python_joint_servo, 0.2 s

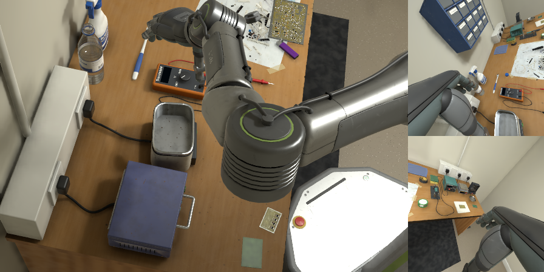R joints 27 45 95 42 -83 11, 688 -494 304, 0 0 -100, 100 0 0, 114, tips 18 -13 147, 25 124 148, 5 125 149, -15 125 145, -33 123 122. L joints -17 100 127 60 -42 50, 471 530 372, 0 0 -100, -100 0 0, 114, tips 18 13 147, 25 -124 148, 5 -124 149, -15 -125 145, -33 -123 122. Torso joints 862. Camera -138 1027 1391, 35 -36 -86, -57 -82 11
right.servo_j([0.464, 0.793, 1.664, 0.726, -1.442, 0.198])
right.gripper.move(0.114)
right.move_thumb(0.018, -0.013, 0.147)
right.move_index(0.025, 0.124, 0.148)
right.move_middle(0.005, 0.125, 0.149)
right.move_ring(-0.015, 0.125, 0.145)
right.move_little(-0.033, 0.123, 0.122)
left.servo_j([-0.296, 1.750, 2.209, 1.039, -0.736, 0.875])
left.gripper.move(0.114)
left.move_thumb(0.018, 0.013, 0.147)
left.move_index(0.025, -0.124, 0.148)
left.move_middle(0.005, -0.124, 0.149)
left.move_ring(-0.015, -0.125, 0.145)
left.move_little(-0.033, -0.123, 0.122)
torso.move(0.862)

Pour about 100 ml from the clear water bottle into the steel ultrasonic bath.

right.servo_j([0.460, 0.789, 1.661, 0.722, -1.436, 0.195])
left.servo_j([-0.281, 1.718, 2.210, 1.037, -0.763, 0.856])
torso.move(0.838)
